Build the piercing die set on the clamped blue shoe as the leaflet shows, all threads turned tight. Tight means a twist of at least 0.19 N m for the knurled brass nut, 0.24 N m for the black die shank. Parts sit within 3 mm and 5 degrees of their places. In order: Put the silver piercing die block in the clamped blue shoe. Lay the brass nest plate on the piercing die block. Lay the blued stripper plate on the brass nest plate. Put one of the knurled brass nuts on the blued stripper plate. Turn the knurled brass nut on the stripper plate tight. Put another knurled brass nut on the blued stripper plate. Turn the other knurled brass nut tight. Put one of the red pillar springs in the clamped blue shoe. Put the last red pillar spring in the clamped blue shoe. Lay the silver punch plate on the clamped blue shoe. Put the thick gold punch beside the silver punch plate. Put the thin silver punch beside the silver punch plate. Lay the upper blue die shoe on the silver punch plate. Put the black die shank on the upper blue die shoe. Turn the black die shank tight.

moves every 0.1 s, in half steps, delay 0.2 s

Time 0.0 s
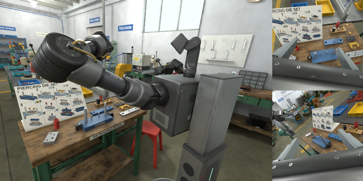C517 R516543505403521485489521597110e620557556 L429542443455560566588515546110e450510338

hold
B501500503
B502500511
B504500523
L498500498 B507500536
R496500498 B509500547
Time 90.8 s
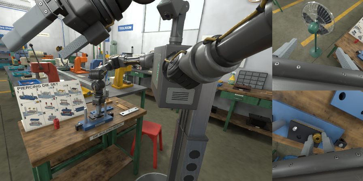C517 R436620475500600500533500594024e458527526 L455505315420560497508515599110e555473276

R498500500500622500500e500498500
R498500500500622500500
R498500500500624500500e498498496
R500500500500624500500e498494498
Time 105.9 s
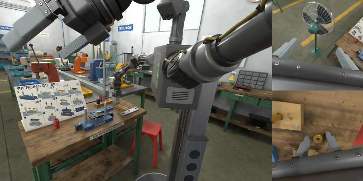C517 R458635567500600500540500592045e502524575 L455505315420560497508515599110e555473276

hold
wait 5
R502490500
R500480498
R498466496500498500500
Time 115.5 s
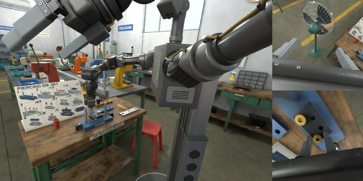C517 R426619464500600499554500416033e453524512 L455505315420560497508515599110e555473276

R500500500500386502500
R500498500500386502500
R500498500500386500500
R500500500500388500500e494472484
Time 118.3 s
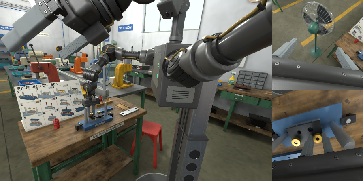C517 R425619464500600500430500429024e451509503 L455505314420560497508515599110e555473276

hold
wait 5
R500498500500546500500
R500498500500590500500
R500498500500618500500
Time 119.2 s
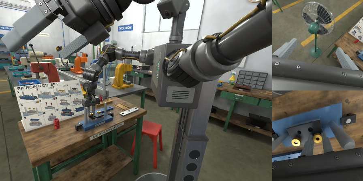C517 R425619464500600500429500430024e451509504 L455505314420560497508515599110e555473276

R500498502500620500500
R500498502500620500500
R500498502500622498500
R500498500500622498500
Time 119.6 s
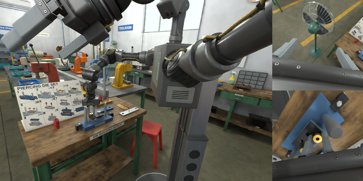C517 R425619464500600500401500489024e451514506 L455505315420560497508515599110e555473276

R500498500500622498500
R500498500500620500500
R500498500500622500500
R500498500500622500500
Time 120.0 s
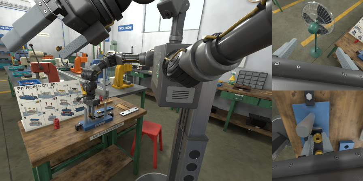C517 R425619464501600500424500565024e452520509 L455505314420560497508515599110e555473276

R500498500500622500500
R500498500500620498500e504510506
R500498500500620498500e500502500
R500498500500622500500e500496502
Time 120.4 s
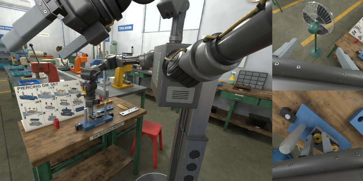C517 R425619464500600500497500600024e453526512 L455505314420560497508515599110e555473276

R500498500500620500500e500500502
R500498500500620500500e500500502
R500498500500622500500e498500498
R500498500500620500500e498500498
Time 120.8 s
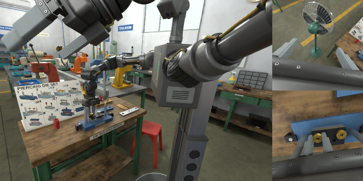C517 R425619464500600499577500564024e453526512 L455505314420560497508515599110e555473276

R500498500500620498500e500498500
R500498500500620498500e500498500
R500498500500620498500e500494500
R500498500500622500500e500500500
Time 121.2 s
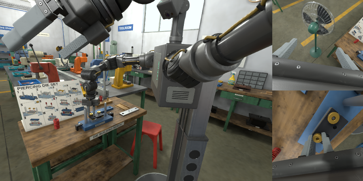C517 R425619464500600499600500497024e453526512 L455505314420560497508515599110e555473276

R500498500500622498500e498498496
R500498500500622498500
R500498500500616500510
R500498500500578500509
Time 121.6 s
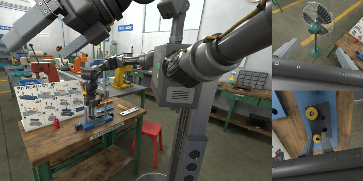C517 R425619464499600500567500426024e453526512 L455505314420560497508515599110e555473276

hold
hold
R500502500500492500500
R500502500500456500500e498486498
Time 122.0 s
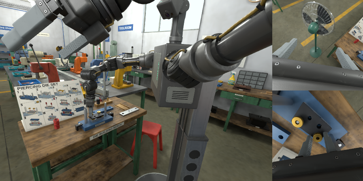C517 R425619464499600500518500402033e454529512 L455505314420560497508515599110e555473276

R500500500500418500500
R500498500500392500500
R502500500500386500500
R500500500498384500500e496472496
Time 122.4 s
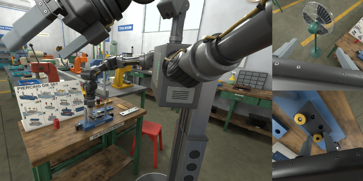C517 R425619464499600500543500410033e453527512 L455505314420560497508515599110e555473276

R500500500498386500500
R500498500500384500500
R502498500500386502500
R500500500500386502500e496472488
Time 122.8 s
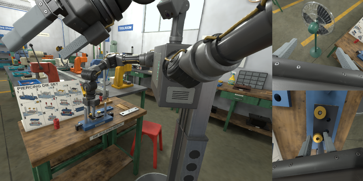C517 R425619464500600499594500465033e453522511 L455505314420560497508515599110e555473276

R502500500500386500500
R500498500500386500500
R500500500500384500500e496472482
R500500500500386502500
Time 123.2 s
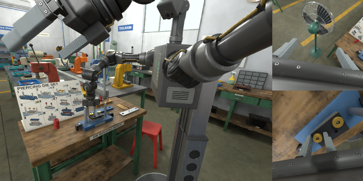C517 R425619464500600499592500540033e452517509 L455505314420560497508515599110e555473276

R500500500500388500500
R500498500498388500500e500490492
R500500502498386500500e500500504
R500500502500386502500
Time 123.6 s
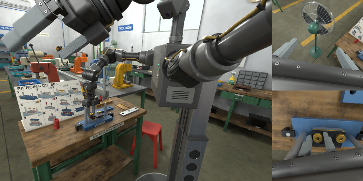C517 R425619464500600500537500593033e451512505 L455505314420560497508515599110e555473276

R500500502500386502500e500500498
R500500500500386500500e500504498
R500500500500386500500e500506504
R500498500500384500500e500504502
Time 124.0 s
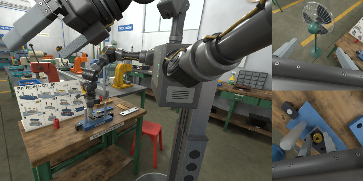C517 R425619464500600500462500592033e451511505 L455505315420560497508515599110e555473276

R500498500500386500500
R500500500500386500500e498500502
R500500500498386500500
R500500500498388500500e500500506
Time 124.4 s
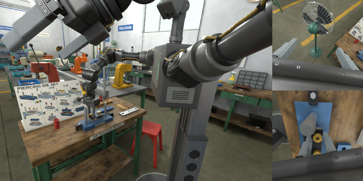C517 R425619464501600500408500540033e451512505 L455505314420560497508515599110e555473276

R500500500500388500500
R500500500500386502500
R500500500500392502500
R502500500500430500500
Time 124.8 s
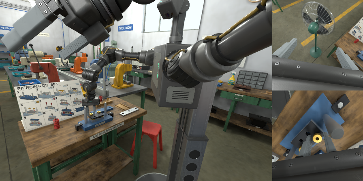C517 R425619464500600500406500465033e451511505 L455505314420560497508515599110e555473276

R500500502500470500500
R500500502
R500500502500500500480
hold
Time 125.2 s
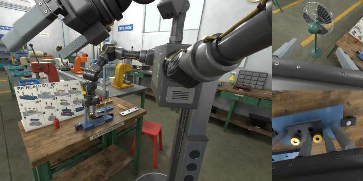C517 R425619463500600500436500424033e451508502 L455505314420560497508515599110e555473276

hold
hold
hold
hold
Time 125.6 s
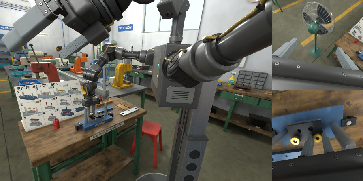C517 R425619464500600500436500423024e451508502 L455505314420560497508515599110e555473276

hold
hold
R502500500
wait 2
R502500498500546500500
R502500498500592500500
R502500498500620498500
R502500498500624498500
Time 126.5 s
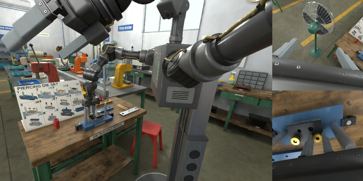C517 R425619464499600500423500436024e451509504 L455505314420560497508515599110e555473276

R502500498500624500500
R502500498500624500500
R502500498500622498500
R502502498498624500500
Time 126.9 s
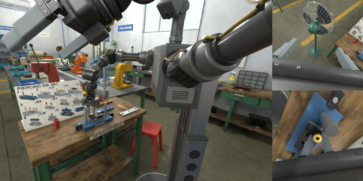C517 R425619464500600501401500513024e452516507 L455505315420560497508515599110e555473276

R500502498498624500500
R500502498500624498500
R500502498500624498500
R500502498500624500500
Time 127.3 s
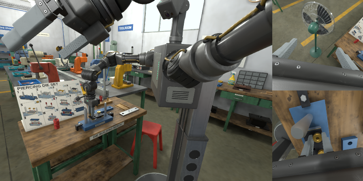C517 R425619464500600500442500581024e452522510 L455505315420560497508515599110e555473276

R500502498498624500500e506526512
R500502500498624500500e502508506
R500502500500624500500
R500502500500624500500e502502504
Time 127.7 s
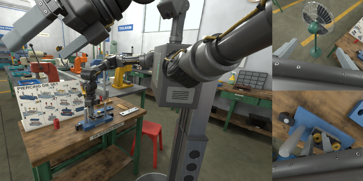C517 R425619464501600500511500599024e453526511 L455505314420560497508515599110e555473276

R500502500500624500500e502504504
R500502500500622498500e500498500
R500502500500622498500e502504502
R500502500500622500500e500500500
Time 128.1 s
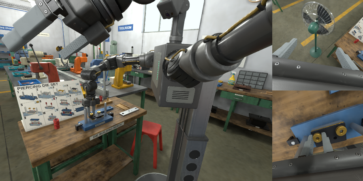C517 R425619464500600499581500559024e453526512 L455505314420560497508515599110e555473276

R500502500500624500500e500500500
R500502500500622498500e502498502
R500502500500622498500e500502498
R502502500500624498500e502500502
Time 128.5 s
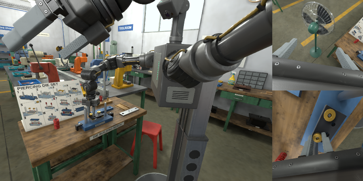C517 R425619464500600499598500480024e453526512 L455505314420560497508515599110e555473276

R502502500500622498500e502502502
R502502500500616498510
R502502500500576500509
R502502500500532500500
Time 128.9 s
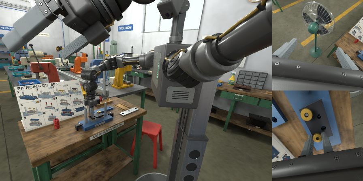C517 R425619464499600500543500410024e453527512 L455505314420560497508515599110e555473276

R500498500498506500500
R500498500498494500500
R500500500500458500500
R500500500500416500500e494478492
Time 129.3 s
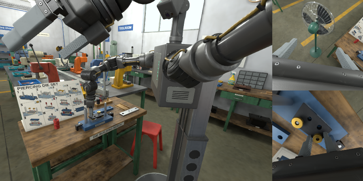C517 R425619464499600500520500402033e454528513 L455505314420560497508515599110e555473276

R500498500500392500500
R500498500500386500500
R500500500500384500500
R500500500500386500500e496472490
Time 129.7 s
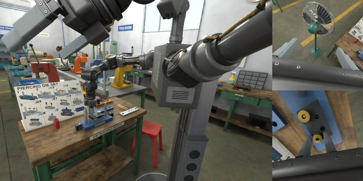C517 R425619464500600499561500421033e453525512 L455505314420560497508515599110e555473276

R500500500500388502500
R500500500500388502500
R500500500500386500500e496474486
R500498500500386500500
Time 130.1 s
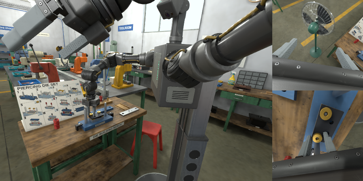C517 R425619463500600499600500496033e452519509 L455505314420560497508515599110e555473276

R500498500500386500500
R502500500498388500500e498470484
R500500502498386500500
R500500502500386500500e496486494
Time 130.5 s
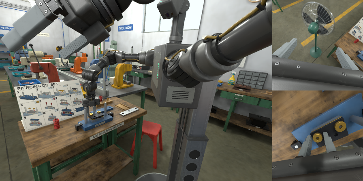C517 R425619463500600500575500566033e451514506 L455505314420560497508515599110e555473276

R500500500500386502500e500504502
R500500500500386502500
R500500500500386500500e498502500
R500498500500386500500
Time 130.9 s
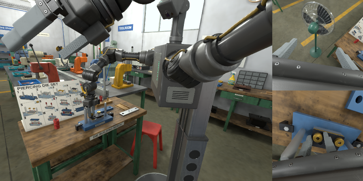C517 R425619463501600500517500599033e451512505 L455505314420560497508515599110e555473276

R500500502500386500500e500504502
R500500500500384500500
R500500500500386500500e498500502
R500500500498386500500e500502504
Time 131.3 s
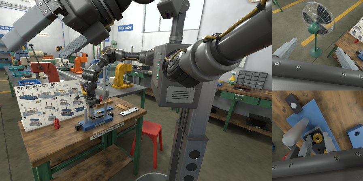C517 R425619463501600500443500582033e451512505 L455505314420560497508515599110e555473276

R500500502498386500500e500502508
R500500500500386500500e498500502
R500500500500386502500
R500500500500386502500e500502504
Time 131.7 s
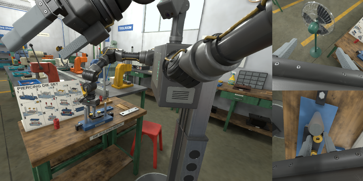C517 R425619464501600500401501510033e451512505 L455505314420560497508515599110e555473276

R500498500500386500500
R502500500500394500500
R500500500500430500500
R500500500500470500500
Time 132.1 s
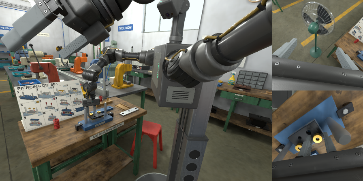C517 R425619464500600500422500438033e451510504 L455505314420560497508515599110e555473276

hold
R500500500500500500480
hold
hold
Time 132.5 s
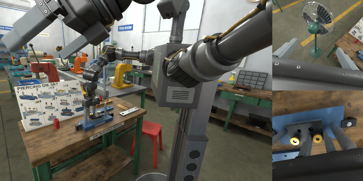C517 R425619464500600500437500422033e451509503 L455505314420560497508515599110e555473276

hold
hold
hold
R500500500500542500500
R500500500500586500500
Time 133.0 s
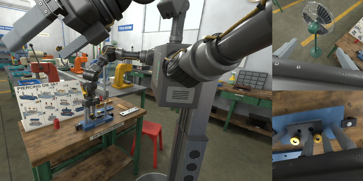C517 R425619464500600500437500422024e451509503 L455505314420560497508515599110e555473276

R500500500500612500500
R500500500500614500500
R500500500500614500500
R502500500500614500500
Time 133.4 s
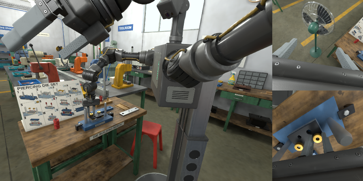C517 R425619464500600500406500467024e451514506 L455505315420560497508515599110e555473276

R502500500500616500500
R502500500500616498500
R502500500498614498500
R502500500498614500500
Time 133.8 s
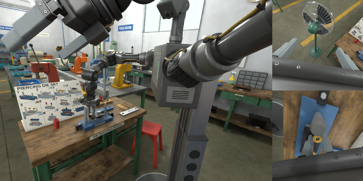C517 R425619464500600501406500534024e452519508 L455505314420560497508515599110e555473276

R502500500500614500500
R502500500500614498500
R502500500500616498500
R502500500500614498500e500504500
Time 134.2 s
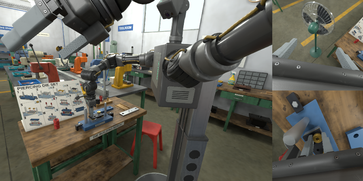C517 R425619464500600500456500590024e453524511 L455505314420560497508515599110e555473276

R502500498500614500500
R502500498500614500500e502496504
R502500498498616498500e500502502
R502500498498616498500
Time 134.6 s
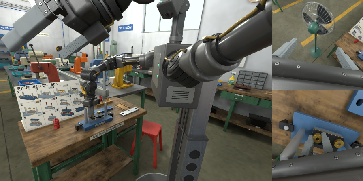C517 R425620464500600500531500595024e453527512 L455505314420560497508515599110e555473276

R502500498500614500500e500500500
R502500498500614500500e500500500
R502500498500614500500e500496500
R502500498498616498500
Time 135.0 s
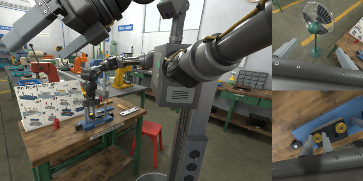C517 R425620464500600500593500537024e453527512 L455505315420560497508515599110e555473276

R500500498498616500500e500498502
R500500498500614500500
R500500498500614498500e498492496
R500500498500614498500e500502498
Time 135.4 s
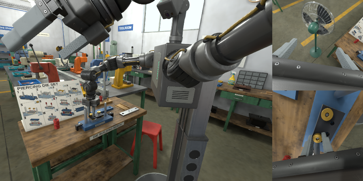C517 R425620464499600499592500461024e454527512 L455505315420560497508515599110e555473276

R500500498500614500500e498494496
R500500498500608500510e502500502
R500500500498572500509
R500500500498532500500
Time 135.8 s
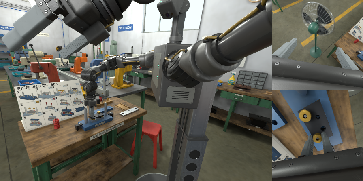C517 R425620464500600500548500412024e453527512 L455505314420560497508515599110e555473276

R500500502500506500500
R500500500500494500500
R500500500500456500500
R500500500500416500500e496478494
